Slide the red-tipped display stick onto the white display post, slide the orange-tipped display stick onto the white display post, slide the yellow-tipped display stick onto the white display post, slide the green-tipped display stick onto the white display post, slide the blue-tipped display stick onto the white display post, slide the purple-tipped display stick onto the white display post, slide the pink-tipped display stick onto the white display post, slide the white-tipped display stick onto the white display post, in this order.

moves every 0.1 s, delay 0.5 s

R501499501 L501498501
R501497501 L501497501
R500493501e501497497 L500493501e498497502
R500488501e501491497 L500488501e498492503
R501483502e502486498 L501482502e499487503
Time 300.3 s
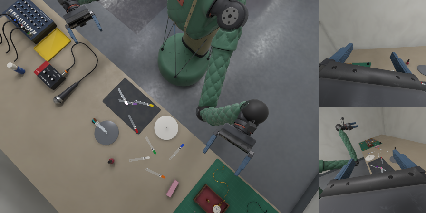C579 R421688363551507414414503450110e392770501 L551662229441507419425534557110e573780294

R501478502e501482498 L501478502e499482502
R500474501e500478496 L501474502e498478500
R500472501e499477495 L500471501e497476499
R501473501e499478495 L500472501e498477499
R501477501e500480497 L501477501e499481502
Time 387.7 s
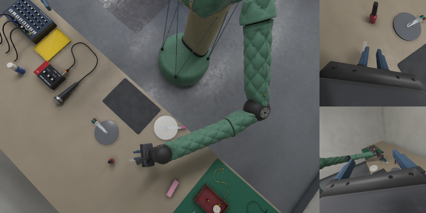C579 R421634362551507414414503450110e392716501 L466757227434574492487499599022e619716288

L501500500500500500500
hold
hold
hold
L501498502
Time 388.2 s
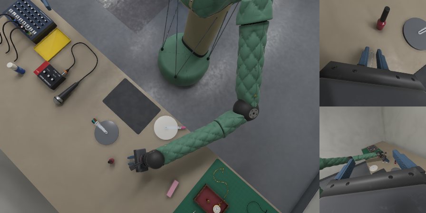C579 R421634363551507414414503450110e392716501 L459763221433574490485501599022e607719288

L502498501
hold
L502498500
L501498501
hold
L500498501500500500497
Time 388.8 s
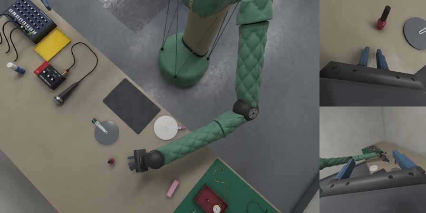C579 R421634362551507414414503450110e392716501 L459763221433574490485500599022e607719288

L500501501500500500497
L499506502
L499508502
L500507502
hold
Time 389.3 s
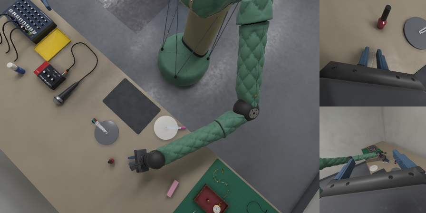C579 R421634362551507414414503450110e392716501 L459763221433574490485500599022e608719288

L500500501
L500500501500500500481
hold
hold
hold
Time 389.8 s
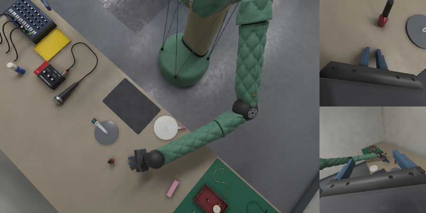C579 R421634362551507414414503450110e392716501 L459767221433574490485500599019e607721289

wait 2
L501494501
L502487502
L507475507
L516469515500501500500
L528473525500503500500
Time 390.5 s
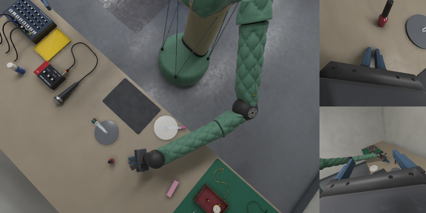C579 R421634363551507414414503450110e392716501 L459767221433573490485500599012e607721289

L535482533500504500500
L540491537500504500500
L541497537501504500500
L541500537501504500500
L541500538501504500500
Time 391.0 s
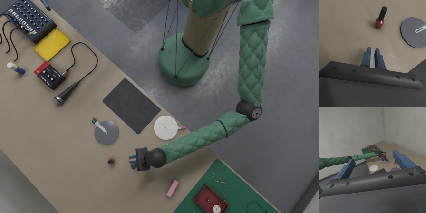C579 R421634362551507414414503449110e392716501 L462759224433574490485500599012e613717288

L541499539500504500500
L541499538500504500500
L540500536500504500500
L537500534501504500500
L531502530501503500500
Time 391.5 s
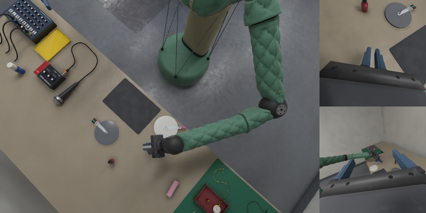C579 R421634363551507414414503450110e392716501 L482754242433574494492501600012e638710291

L524504523
L515507514500501500500
L506507506
L501505502500501500500
hold
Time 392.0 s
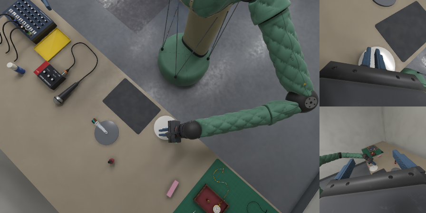C579 R421634363551507414414503450110e392716501 L503755261432574498498501600012e661695295

hold
L501497502
L501498502
hold
L501501501
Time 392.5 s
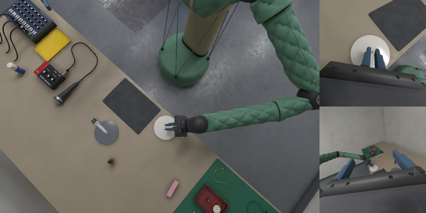C579 R421634362551507414414503450110e392716501 L510758267432573500500500600012e667690297

L501502501
L500502502
L500502502
L500503502
L500505501
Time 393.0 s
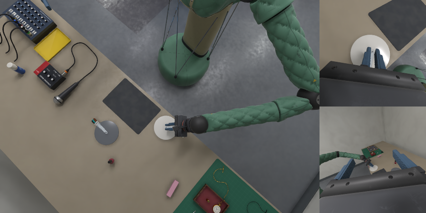C579 R421634362551507414414503450110e392716501 L510758267432574500501500600012e667690297

L500506501
L501498501
hold
hold
hold
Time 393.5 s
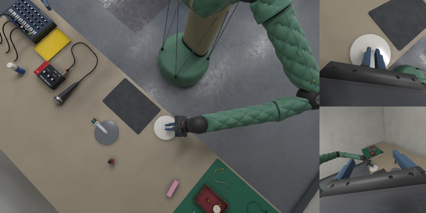C579 R421634362551507414414503450110e392716501 L510759267432573500501500600012e667690298

hold
hold
L500499501
L500501501
L500502502
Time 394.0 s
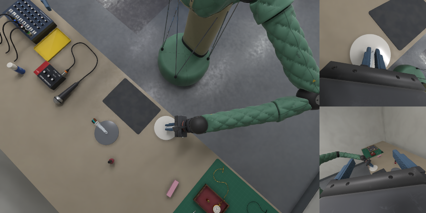C579 R421634362551507414414503450110e392716501 L510760267432574500501500600012e667690297

L501502502
L501502501
L500503501
L500503501
hold
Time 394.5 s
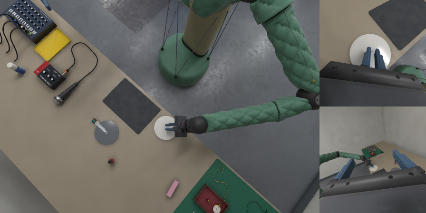C579 R421634362551507414414503450110e392716501 L510760267432574500501500600012e667691297

hold
hold
L500498502
L500498502500500500510
hold
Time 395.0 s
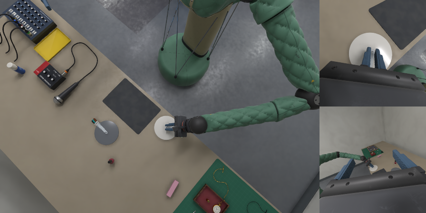C579 R421634362551507414414503450110e392716501 L510762267432574500501500600012e667692298

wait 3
L500496501
L500493501
L500489501
L501486502500500500540
L502479503500500500540
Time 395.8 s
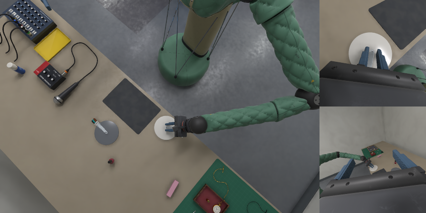C579 R421634362551507414414503450110e392716501 L510762267432574500501500600022e667692298

L503472505500500500540
L506467510500500500540
L509465517500500500532
L512467520
L513471522
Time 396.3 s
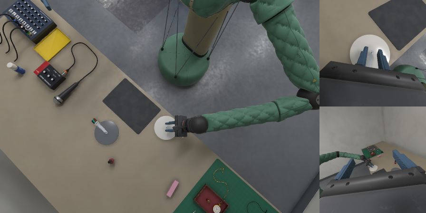C579 R421634362551507414414503450110e392716501 L510758268432574501501500600039e667690297

L513477522
L512480520
L509485516
L506490511
L503494507
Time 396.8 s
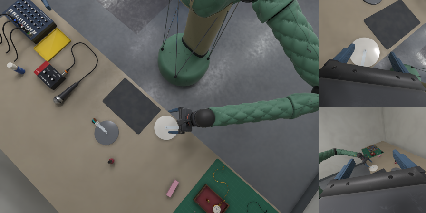C579 R421634362551507414414503450110e392716501 L514742274432574500500500600100e673677297

hold
hold
hold
hold
hold
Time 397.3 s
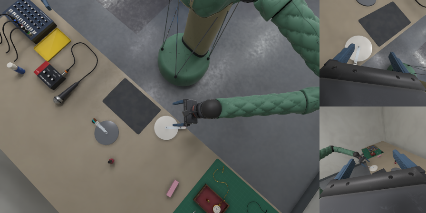C579 R421634362551507414414503450110e392716501 L519734282432574500500500600100e677662298

L500499502
hold
hold
hold
hold
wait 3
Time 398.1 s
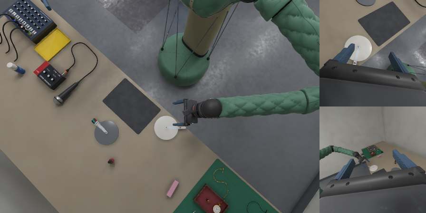C579 R421634362551507414414503450110e392716501 L519734283432574501501500600100e678662298

hold
hold
hold
hold
hold
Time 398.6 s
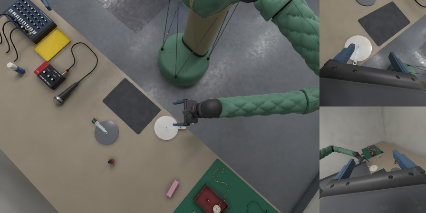C579 R421634362551507414414503450110e392716501 L519734283432574501501500600100e678662298

hold
hold
hold
hold
hold
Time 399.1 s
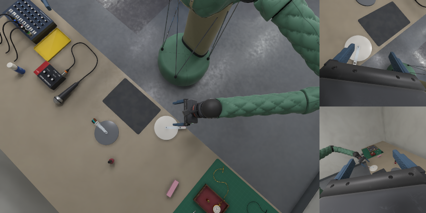C579 R421634362551507414414503450110e392716501 L519734283432574501501500600100e678662298

done
